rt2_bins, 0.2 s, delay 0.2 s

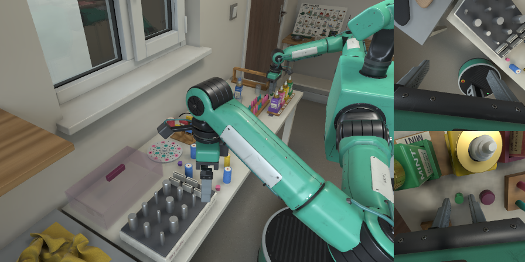R 416 -564 30, 0 1 -100, 21 98 1, 33. L 420 555 315, 1 2 -100, 35 -94 -1, 110. Base. Camera 255 1016 783, 31 -77 -56, -93 -38 0

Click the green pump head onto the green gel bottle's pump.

0 128 128 127 129 129 128 254 128 128 128 128 128 128 0 128 128 128
